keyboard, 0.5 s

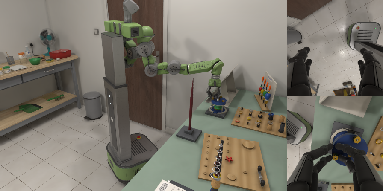R 517 692 1482, 0 100 0, 95 0 -30, 4, tips 18 -12 145, 18 9 144, -18 15 146, -18 -15 146. L -347 696 2165, 0 100 0, 48 0 -88, 126, tips 18 74 147, 18 -74 147, -18 -74 147, -18 74 147. Base. Camera 820, -1 41 91, 100 3 0

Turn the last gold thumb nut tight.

R> a5 w1 q16 z15 thumb 0 -2 1 index 0 2 0 middle 0 4 0 ring 0 -4 0
